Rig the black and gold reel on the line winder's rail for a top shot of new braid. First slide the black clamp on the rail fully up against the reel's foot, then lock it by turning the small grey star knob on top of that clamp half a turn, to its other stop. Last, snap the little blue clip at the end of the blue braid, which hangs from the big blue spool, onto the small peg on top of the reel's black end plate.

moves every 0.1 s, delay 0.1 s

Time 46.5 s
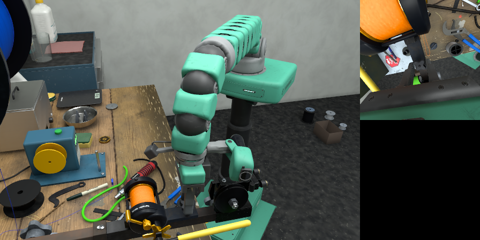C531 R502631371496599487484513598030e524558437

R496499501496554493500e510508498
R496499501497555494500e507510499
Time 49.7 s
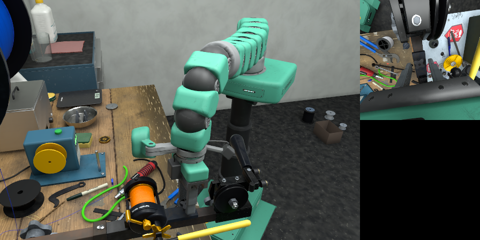C531 R502629371496599486533489406042e528563436

R496476518500494501500
R495480526501491501500
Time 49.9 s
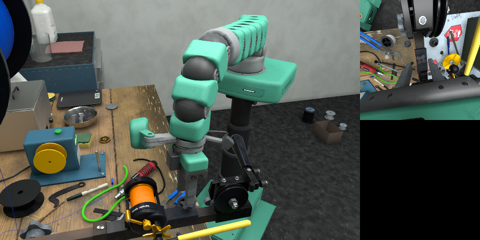C531 R501623374495599486536489407042e528555438

R491487537502487501500e496465524
R488494545503484501500e494473528
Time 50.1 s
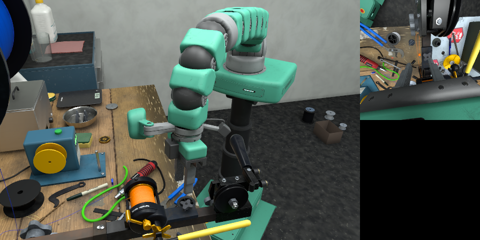C531 R499619380495599486543490410042e527545442

R486502544504482500500e486482526
R480508540505482500497
